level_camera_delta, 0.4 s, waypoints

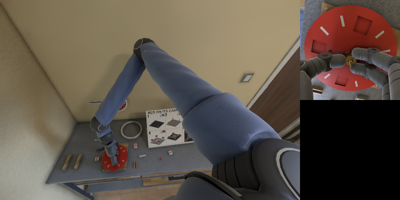R -248 805 348, 0 100 0, -34 0 94, 8, tips 0 -18 158, 15 12 160, -15 11 160. Base. Camera 840, 0 63 77, 100 0 0

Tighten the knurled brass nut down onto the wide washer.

R499500502500585500492t500507497i500494497m500494498 B500500500
